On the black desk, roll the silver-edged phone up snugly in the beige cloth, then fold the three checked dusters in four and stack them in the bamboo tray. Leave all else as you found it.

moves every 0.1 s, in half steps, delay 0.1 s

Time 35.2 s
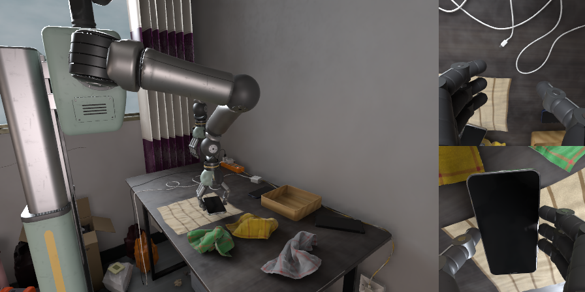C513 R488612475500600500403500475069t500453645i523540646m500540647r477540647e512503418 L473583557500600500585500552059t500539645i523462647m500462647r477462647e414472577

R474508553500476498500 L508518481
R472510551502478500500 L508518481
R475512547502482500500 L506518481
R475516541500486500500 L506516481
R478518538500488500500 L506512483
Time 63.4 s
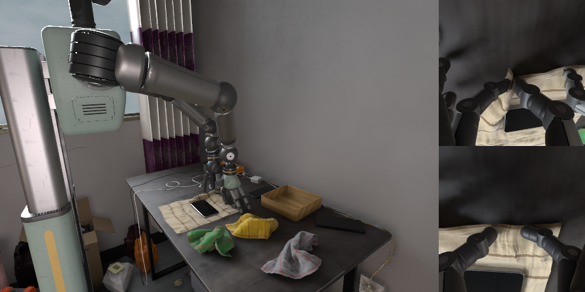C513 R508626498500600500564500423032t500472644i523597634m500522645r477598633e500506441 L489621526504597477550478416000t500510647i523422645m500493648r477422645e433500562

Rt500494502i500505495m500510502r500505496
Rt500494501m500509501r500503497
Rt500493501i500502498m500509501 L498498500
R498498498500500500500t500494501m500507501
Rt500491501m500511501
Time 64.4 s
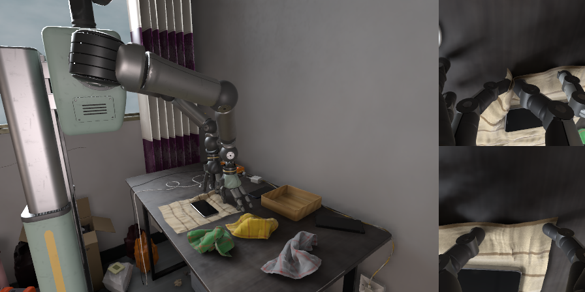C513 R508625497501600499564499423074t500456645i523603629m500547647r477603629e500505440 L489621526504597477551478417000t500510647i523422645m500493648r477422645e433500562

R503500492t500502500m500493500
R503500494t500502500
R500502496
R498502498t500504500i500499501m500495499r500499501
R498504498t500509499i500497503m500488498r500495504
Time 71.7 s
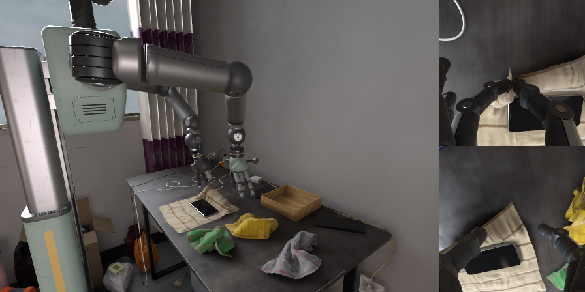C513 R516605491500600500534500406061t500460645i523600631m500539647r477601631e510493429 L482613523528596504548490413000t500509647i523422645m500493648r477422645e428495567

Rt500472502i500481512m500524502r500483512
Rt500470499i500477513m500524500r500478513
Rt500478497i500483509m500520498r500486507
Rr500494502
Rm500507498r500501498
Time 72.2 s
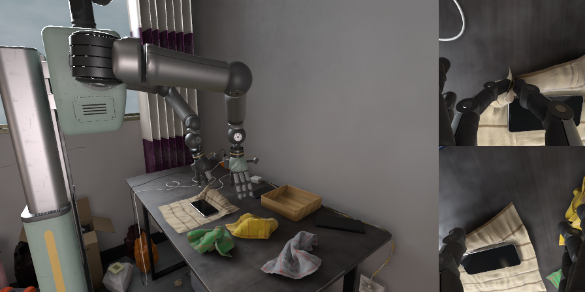C513 R516605491500600500534500406124t500428646i523577646m500570648r477573649e510493429 L482613523528596504548490413000t500509647i523422645m500493648r477422645e428495567

Rr500503497
R498498498500502500500t500501499i500497500m500499499r500501497
R498498498500506500500t500505499i500493500m500495499r500496497
R498500498500510500500t500508500i500491500m500492500r500493498 L496496498
R498500498500516500500t500510500i500490500m500490500r500491499 L494494497502498498500
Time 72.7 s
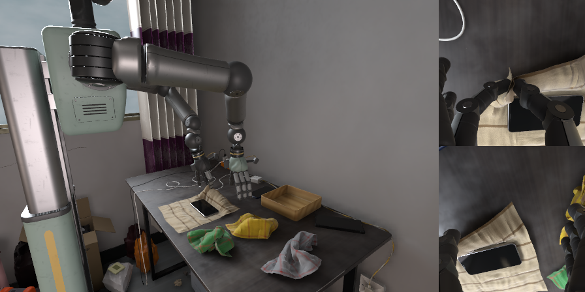C513 R516605491500600500531500405124t500429645i523570647m500570647r477569647e510493429 L482613523528596504548490413000t500509647i523422645m500493648r477422645e428495567

R498500498500522500500t500510500i500490500m500490500r500490500 L493494495502498496500
R498500498500526500500t500509500i500489500m500489500r500490500 L493494495502500496500
R498500498500528500500t500507500i500489500m500489500r500489500 L492496497502500496500
R498502498500530500500t500506500i500489500m500489500r500489500 L491494495503500494500
R498502500500528500500t500506500i500489500m500489500r500489500 L491494495503500494500
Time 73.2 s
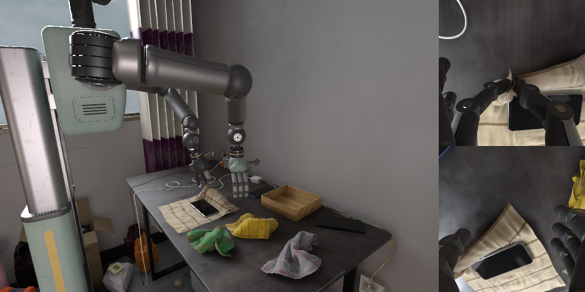C513 R515605491500600500509500400095t500441646i523554647m500554647r477554647e510496428 L480612522531595506548490413000t500509647i523422645m500493648r477422645e427495568

R498500500500528500500t500507500i500489500m500489500r500489500 L491496495504500496500
R496500498500528500500t500508499i500489500m500489500r500489500 L491496495504500496500
R496502496500530500500t500509499i500496500m500495500r500495500 L491496493502500496500
R496502498500530500500t500510500i500496500m500496500r500496500 L491496495502500496500e487514507
R498500498500530500500t500510500m500498500 L491496495503500494500e483518508
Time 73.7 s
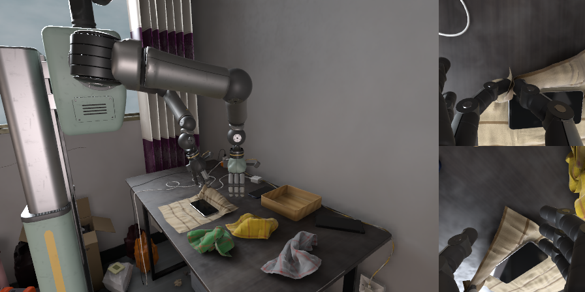C513 R515606491500600500480500402072t500451645i523540647m500540647r477540647e509499427 L478611521534594509548491413000t500509647i523422645m500493648r477422645e426497569

R498500498500528500500t500499500 L488496497503500494500e487512507
R496502498500530500500t500504499i500495499m500495499r500495499 L488498497503500494500e492510501
R496502498500530500500t500501500i500499500m500499500r500499500 L491498495502500496500e496506502
R496500498500530500500t500505500 L491498495502500496500e496506500
R496500498500528500500t500502500i500500501m500500501r500500501 L489498495505500494500
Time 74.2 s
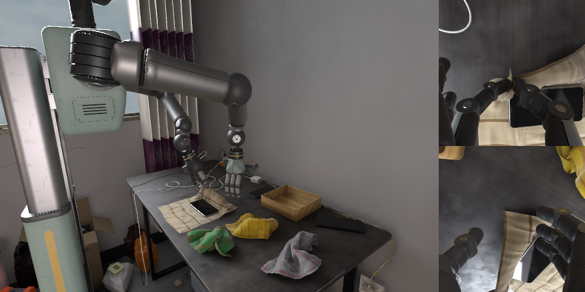C513 R515607491500600500454500411063t500456645i523537647m500537646r477537647e509501426 L476610520538592511547491412000t500509647i523422645m500493648r477422645e423499570

R494502499500528500500t500507500i500497500m500497500r500497500 L487498494505500494500
R492502499500528500500t500502500i500500499m500501500r500501500 L489498495502500496500
R494502499500528500500i500501500m500501500 L489498495502500496500
R494502499500528500500i500502500r500502500 L489498495503500494500
R494502499500526500500 L489498495503500494500
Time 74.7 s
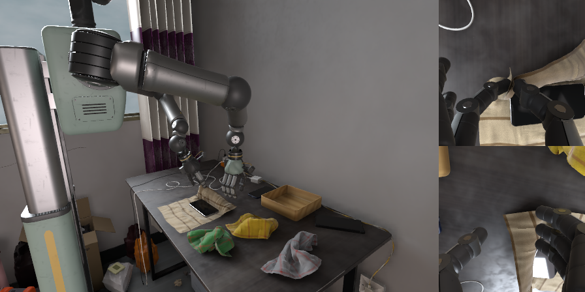C513 R514608491500600500432500427059t500460645i523537647m500537647r477538647e508504426 L473610519542590514547492412000t500509647i523422645m500493648r477422645e422500570

R494500497500522500500 L489498495502500496500
R494498497500516500500 L493498495e494510501
R496500498500512500500 L494498497502500498500e489512505
hold
R498498500 L498498498
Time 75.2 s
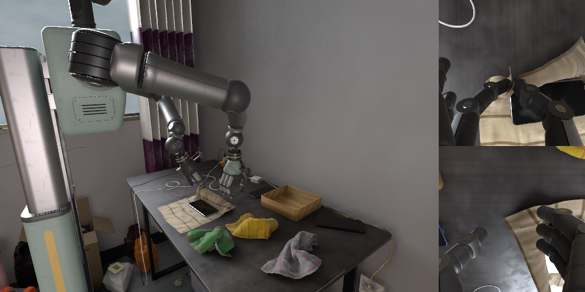C513 R513608491500600499420499440060t500460645i523538647m500538647r477538647e508506425 L471610519545588516547492412000t500509647i523422645m500493648r477422645e420503571

hold
hold
R494500499500496500500t500502500i500498500m500498500r500498500
R489500505500492500500t500505500i500495500m500495500r500495500
R483502508500488498500
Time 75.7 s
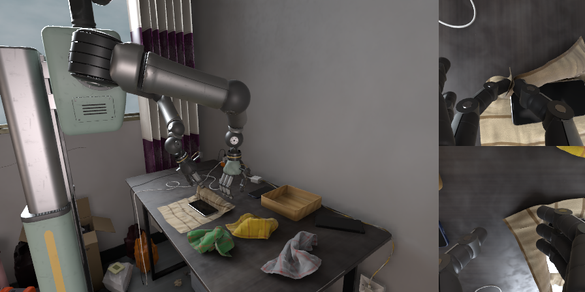C513 R512609491499600499422499438059t500461645i523537647m500537647r477537647e508506426 L471610519545588516547492412000t500509647i523422645m500493648r477422645e420503571

R479506512502482498500t500505500i500495500m500495500r500495500
R474510513502476500500t500505500i500495500m500495500r500495500
R472514513500474500500t500502500i500499500m500499500r500499500
R475518511500474500500t500504499i500498499m500497499r500497499
R479520512500474500500t500502500i500498500r500498500
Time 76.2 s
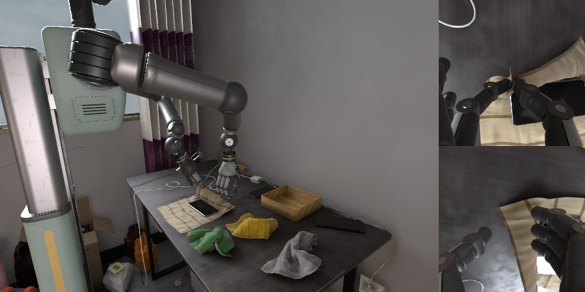C513 R505612496500600500437500422046t500467645i523531647m500531647r477531647e505507431 L471610519545588516547492412000t500509647i523422645m500493648r477422645e420503571

R481522508500474500500t500503500r500498500
R483524506502476498500t500507499i500496500m500496500r500496500
R487528505502480498500t500501500i500499500m500500501r500499500
R490532503500482500500
R490530501500486500500m500501500
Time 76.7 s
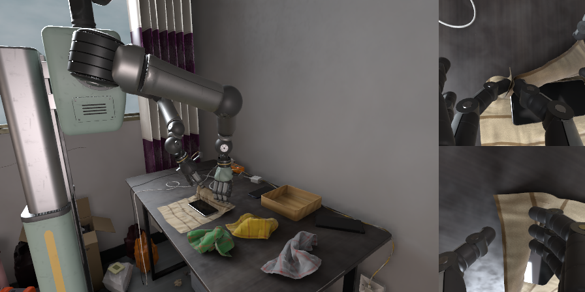C513 R502619498500600500454500411039t500471645i523528647m500528647r477528647e502510435 L471610519545588516547492412000t500509647i523422645m500493648r477422645e420503571

R494526499500490500500
R496518500502492500500
R498512498500494500500
R498508496
Rr500501500
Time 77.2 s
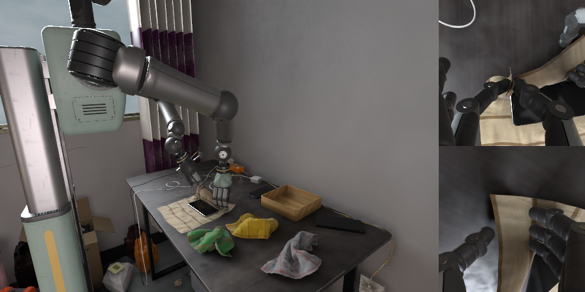C513 R501625498500600500462500408041t500470645i523529647m500529647r477528647e500513437 L471610519545588516547492412000t500509647i523422645m500493648r477422645e420503571

hold
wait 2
R498498496t500501500i500498500m500498500r500499500
Rt500505500i500495500m500495500r500495500
R499498494
R497498494i500495500m500495500r500495500
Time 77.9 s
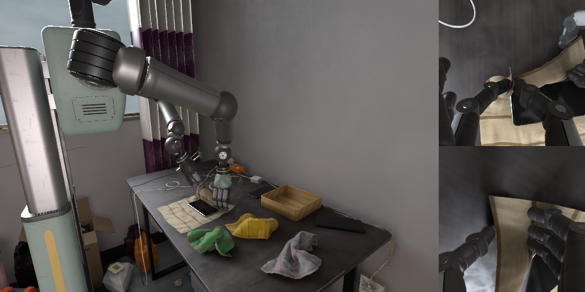C513 R501625498500600500461500408035t500473645i523525647m500525646r477525646e500513436 L471610519545588516547492412000t500509647i523422645m500493648r477422645e420503571

Rt500505500i500495500m500495500r500495500
Ri500495500m500495500r500495500
R500496498t500504500i500495500m500495500r500495500
R500494498t500504500i500495500m500495500r500495500
R498492498t500504500i500495500m500495500r500495500
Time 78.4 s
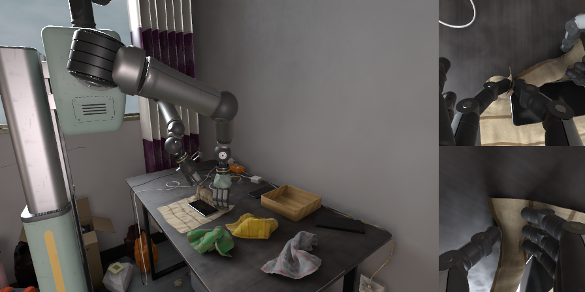C513 R500625497500600500461500408023t500478645i523518647m500518647r477518647e500513436 L471610519545588516547492412000t500509647i523422645m500493648r477422645e420503571

R498492498t500504500i500495500m500495500r500495500
R500492498t500504500i500495500m500495500r500495500
R500492498t500504500i500495500m500495500r500495500
R498494498t500504500i500495500m500495500r500495500
Rt500504500i500495500m500495500r500495500
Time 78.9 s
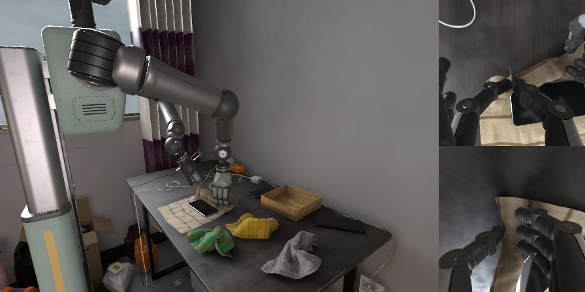C513 R500623497500600500461500408011t500483645i523511647m500511647r477511647e501512435 L471610519545588516547492412000t500509647i523422645m500493648r477422645e420503571

Rt500504500i500495500m500495500r500495500
Rt500504500i500495500m500495500r500495500
Rt500504500i500495500m500495500r500495500
Rt500504500i500495500m500495500r500495500
Rt500504500i500494500m500495500r500495500
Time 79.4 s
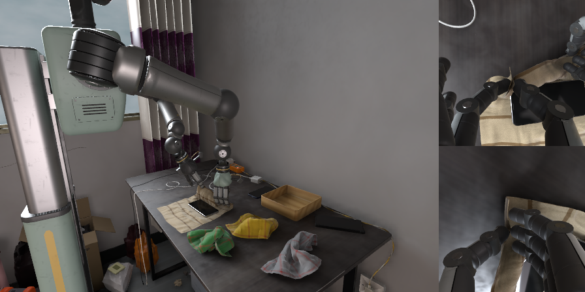C513 R500623497500600500461500408000t500488645i523504647m500505647r477505647e501512435 L471610519545588516547492412000t500509647i523422645m500493648r477422645e420503571

Rt500505500m500495500r500495500
Rt500505500
Rt500506500
Rt500507499
Rt500504498i500499499m500494497r500499499
Rt500509496i500497498m500491496r500497498
Rt500512494i500495498m500489495r500495498
Rt500509495i500499499m500492496r500499499
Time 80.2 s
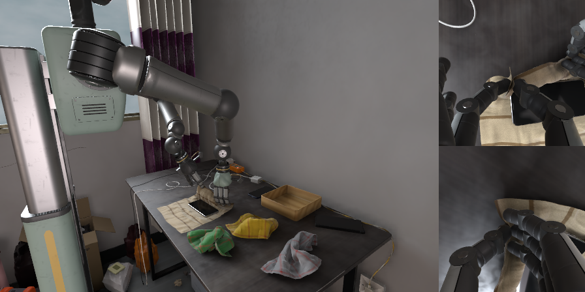C513 R500623497500600500461500408000t500491646i523498646m500506649r477498646e501512435 L471610519545588516547492412000t500509647i523422645m500493648r477422645e420503571

Rt500500498i500509501m500500497r500509501
Rt500490500i500516501m500509498r500516501
Rt500489500i500517501m500509498r500517501
Rt500491501i500512501m500508499r500512501
Ri500507501
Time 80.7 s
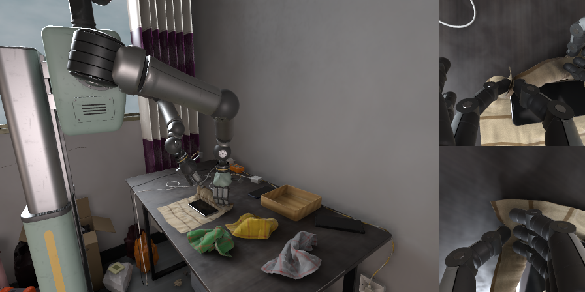C513 R500623497500600500461500408009t500486644i523511646m500512646r477511646e501512435 L471610519545588516547492412000t500509647i523422645m500493648r477422645e420503571

hold
hold
R498500496r500501500
R497502494
R497506492
R497506492
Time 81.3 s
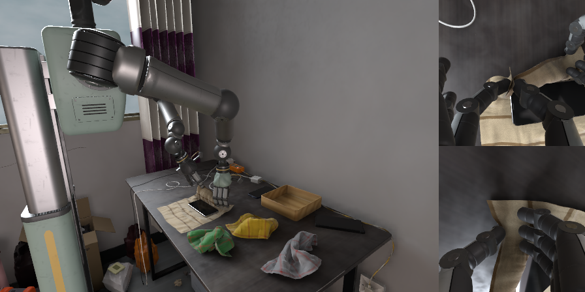C513 R500624497500600500461500408015t500483645i523516647m500516646r477516647e501512435 L471610519545588516547492412000t500509647i523422645m500493648r477422645e420503571

R495506489
R495506491
R497504492
R499502494
Rt500499500
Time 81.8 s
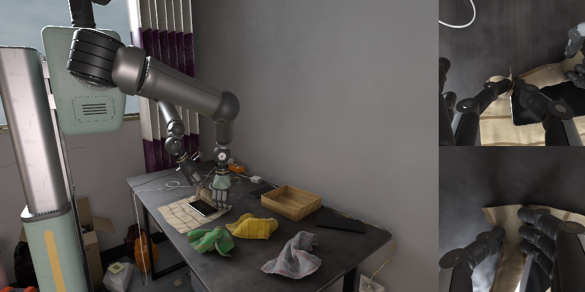C513 R500626495500600500461500408015t500483645i523516647m500516646r477515646e501513434 L471610519545588516547492412000t500509647i523422645m500493648r477422645e420503571

R498500496
Rt500503500i500497500m500498500r500498500
Rt500505500i500495500m500495500r500496500
Ri500495500
Rt500505500i500495500m500495500r500496500
Rt500505500i500495500m500495500r500496500
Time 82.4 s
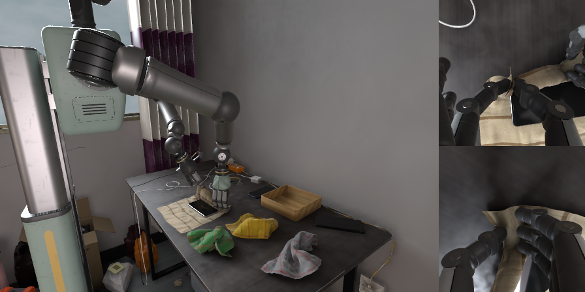C513 R499626495500600500461500408008t500486645i523511647m500512646r477512646e501513434 L471610519545588516547492412000t500509647i523422645m500493648r477422645e420503571

Rt500505500i500495500m500495500r500496500
Rt500505500i500494500m500495500r500496500
Rt500505500i500494500m500495500r500496500
Rt500505500i500494500m500494500r500496501
Rt500501499i500495499m500493499r500495500
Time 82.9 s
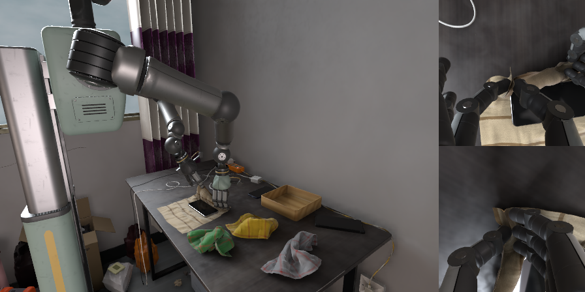C513 R499626495500600500461500408000t500491646i523504647m500508648r477506646e501513434 L471610519545588516547492412000t500509647i523422645m500493648r477422645e420503571

Rt500501499m500497499r500495500
Rt500506498m500495498r500498499
Rt500512495i500496498m500493497r500497498
Rt500516493i500494497m500490496r500496497
Rt500516492
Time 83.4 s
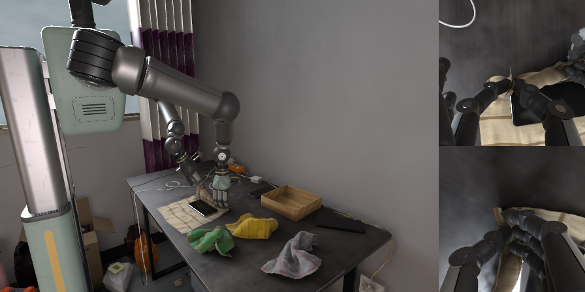C513 R500626495500600500461500408000t500492646i523498645m500508648r477501645e501513434 L471610519545588516547492412000t500509647i523422645m500493648r477422645e420503571

Rt500515493
hold
Rm500488495
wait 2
R496498496500502500500
R497494494502506500500
R497490494502510500500
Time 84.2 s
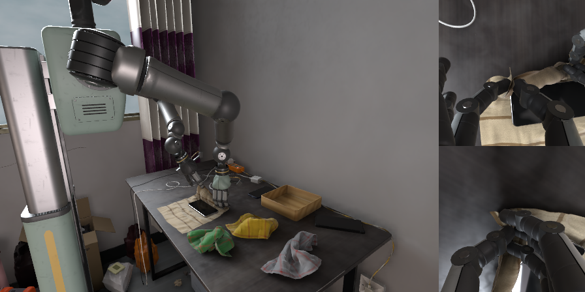C513 R499625495500600500460500409000t500496644i523495644m500510649r477499644e502513433 L471610519545588516547492412000t500509647i523422645m500493648r477422645e420503571

R495486493500512500500
R495482493500514500500r500499500
R495480491500514500500
R495480491500514500500
R495482493500514500500
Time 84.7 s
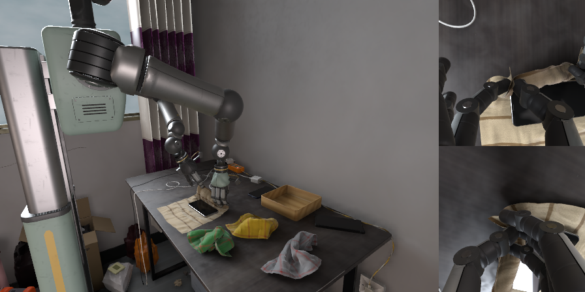C513 R498621493500600500448500414000t500499642i523495644m500510649r477498644e504512430 L471610519545588516547492412000t500509647i523422645m500493648r477422645e420503571

R497486494500510500500
R497490494500506500500
R498494496500504500500
Rt500498501i500507502m500492497r500505502
R498498498
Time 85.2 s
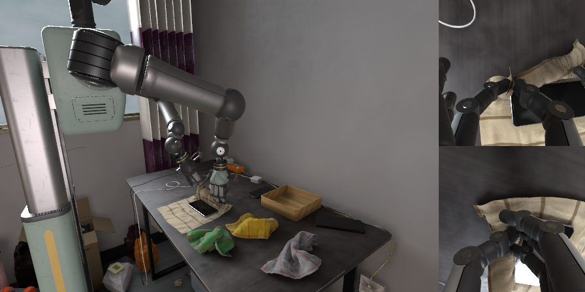C513 R498619492500600500443500418000t500499643i523496644m500510649r477498644e505511428 L471610519545588516547492412000t500509647i523422645m500493648r477422645e420503571

Rt500499501r500504502
Rt500503499i500501500m500490496r500499500
Rt500501500i500501500m500492497r500501500
Rt500498501i500502501m500494498r500501501
Rr500502501
hold
Rt500499500m500495497
Rt500499500
hold
Rt500500499m500495498
Ri500499500
Rt500501500m500495498
R498496498t500499500i500501500m500497498r500501500
